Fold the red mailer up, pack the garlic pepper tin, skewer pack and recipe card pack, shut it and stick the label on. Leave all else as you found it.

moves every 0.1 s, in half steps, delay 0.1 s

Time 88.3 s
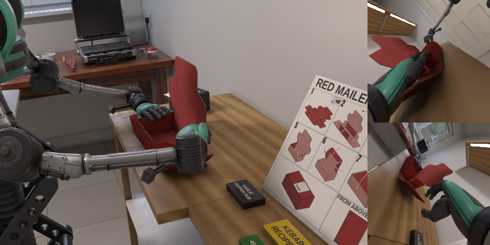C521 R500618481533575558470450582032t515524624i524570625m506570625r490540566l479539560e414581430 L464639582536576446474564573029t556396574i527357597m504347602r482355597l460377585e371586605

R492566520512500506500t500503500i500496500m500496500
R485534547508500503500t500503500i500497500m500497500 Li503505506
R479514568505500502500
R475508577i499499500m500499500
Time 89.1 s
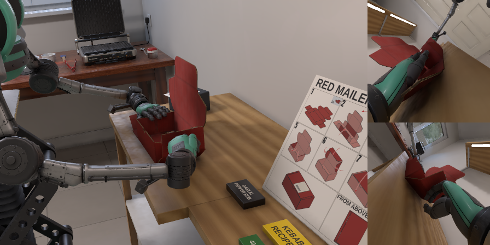C521 R492625503530571563472443577000t516544619i522557623m506556622r490540563l479539557e409588438 L464639582537576446475564573029t556396574i527357597m504347602r482355597l460377585e371586605

R483448552t499485505i501508503m501510504r500500502l500500502 Li503506506
R486448544i502511503m501513505r500500502l500500502 Li503506506
R490456538i502512503m501510503
R492474535m500504501r500500502l500500502 Li503506507
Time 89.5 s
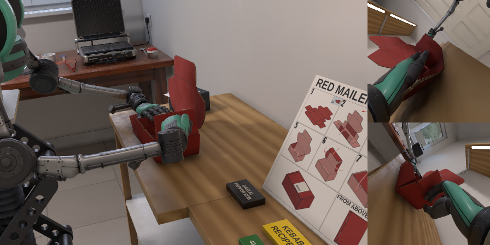C521 R488615513530571563472443577019t515531624i524564625m507566626r490540565l479539558e406589438 L464639582537576446475564573029t556396574i527358597m504347602r482355597l460377585e371586605

R491490533i501506502m500499500l500500501 Ll500501501
R491500531i501504501m500498500 Li503506506
R491508528 Li504506506r500507508l500500501
R491516528 Ll500499500
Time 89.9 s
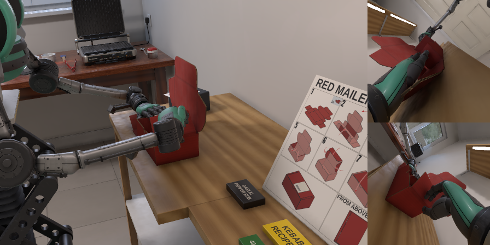C521 R487613518530571564472443577020t515529624i524563625m507565626r490540566l479539560e406590440 L464639582537576446474564573029t556396574i526358598m504347602r482355597l460378585e371586605

R494526525497500499500i501506501
R495532518490500498500
R497530512482500495500 Li504504505l500499499
R498524510473500491500i500499500 Lr500508509
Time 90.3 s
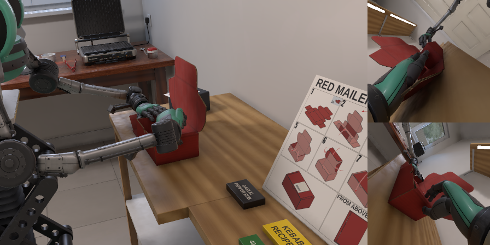C521 R485618522532574560471447580024t515529624i524570626m507565626r490540566l479539559e405590441 L464639582537576446475564573029t556396574i526357597m504347602r482354597l460377585e371586605

R498522510468500489500i500498500
R500520509466500490500i500497499 Li505505505r500508509l500499499
R501520506466500490500i500496499 Li505504504r500509510
R502520504465500488500i500495499m499499499 Li505504505
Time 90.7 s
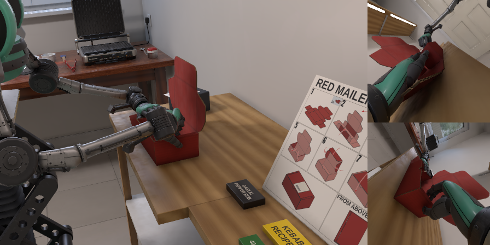C521 R485621524538582543468468589023t515529624i524568626m507566626r490540566l479539559e408588438 L464639582537576446475564573030t556396574i526356596m504347602r483354596l460376584e371586605

R501522502465500488500i500495500 Li505506506r500510510
R501520502466500490500m500499499 Li504506506r499511511
R501518502468500489500t500499500m500501500 Li504507507
R502516504471502490500t500499500 Li504506506r499508508
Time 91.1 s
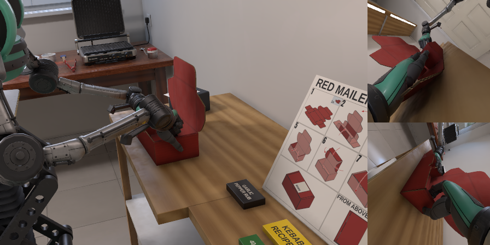C521 R485625523545586523466493594022t515529624i524565626m506565625r490540566l479539559e411587437 L464639582537576446475564573029t556396574i527357597m504347602r483356598l460376584e371586605

R502512504479502492500i499498499
R501508502489500496500
Lr498507507
Ri500500499
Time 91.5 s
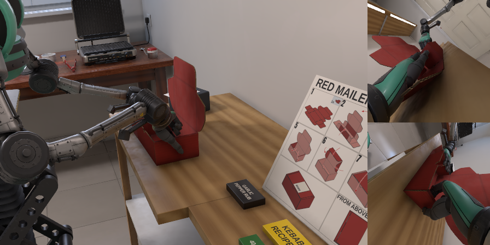C521 R485626523549586514466503594023t515528624i523565625m506566625r490540566l479539559e412586438 L464639582537576446475564573029t556396574i527357597m504347602r483356598l460376584e371586605

hold
Rt500505500i500501500m500496500
Ri500502501
R503500501t500505500m500496500
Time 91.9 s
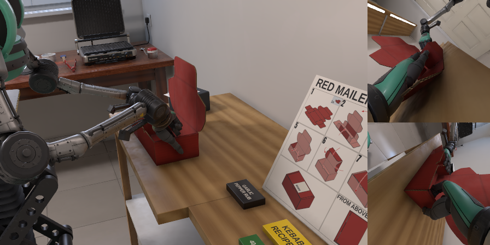C521 R485627523548586515466503594020t515531624i523567625m506564625r490540566l479539559e412586438 L464639582537576446475564573029t556396574i527357597m504347602r482355598l460376584e371586605

Rt500500499m501500500
Rt501512496i500494498m500494497r500500499l500500499
Rt502524491i499488496m499488495r500500497l501500497 Lr499507507
Rt504532486i498484494m499484492
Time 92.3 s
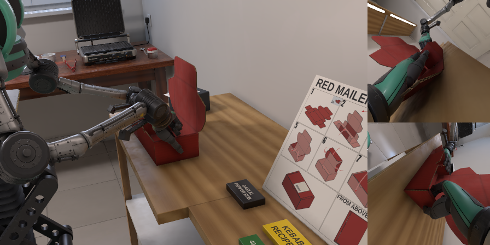C521 R485627523548586514466503594016t515533624i524565625m506563625r490540565l479539558e413586438 L464639582537576446475564573029t556396574i527357597m504347602r482356598l460376584e371586605

Ri498486495r500500497
R500500500506500504500r500500497l501500497 Li504505506
R500500500522500509500i499493498m499489495r500500497 Lr499507508
R500498500525500510500t503526488m499490496r500500497
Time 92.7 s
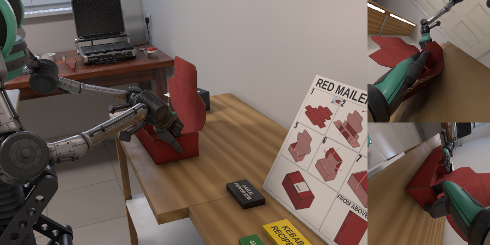C521 R485627522546587519466497594004t515538622i523557622m506557623r490540561l479539555e412586437 L464639582537576446474564573030t556396574i527356596m504347602r482355597l460376584e371586605

R501498502516500506500r500500497l500500498 Lr499507508
Rm500488494 Lr499507508
Rr500501498l500501498
Lr499507507
